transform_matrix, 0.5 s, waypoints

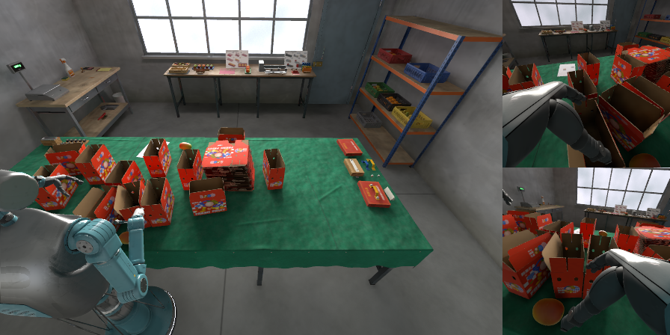R 327 -93 276, 4 59 -81, 100 -3 3, 96, tips 15 -12 123, 21 104 125, 4 106 125. L 441 272 400, -6 -62 -78, -99 -7 14, 96, tips 15 12 123, 21 -106 124, 4 -106 125. Base. Camera -317 -799 1322, 74 3 -67, 5 -100 1
right matrix: 0.011 0.999 0.043 0.327 0.810 -0.034 0.586 -0.093 0.587 0.028 -0.809 0.276; gripper: 0.096; thumb: 0.015 -0.012 0.123; index: 0.021 0.104 0.125; middle: 0.004 0.106 0.125
left matrix: 0.140 -0.988 -0.063 0.441 -0.782 -0.071 -0.620 0.272 0.608 0.136 -0.782 0.400; gripper: 0.096; thumb: 0.015 0.012 0.123; index: 0.021 -0.106 0.124; middle: 0.004 -0.106 0.125
base: 0.000 0.000 0.000

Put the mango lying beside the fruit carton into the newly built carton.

right matrix: -0.086 0.988 0.130 0.317 0.818 -0.005 0.576 -0.016 0.569 0.156 -0.807 0.149; thumb: 0.016 -0.013 0.123; index: 0.021 0.106 0.124
left matrix: 0.140 -0.988 -0.063 0.441 -0.782 -0.071 -0.620 0.272 0.608 0.135 -0.782 0.400; thumb: 0.015 0.013 0.122; index: 0.021 -0.105 0.124
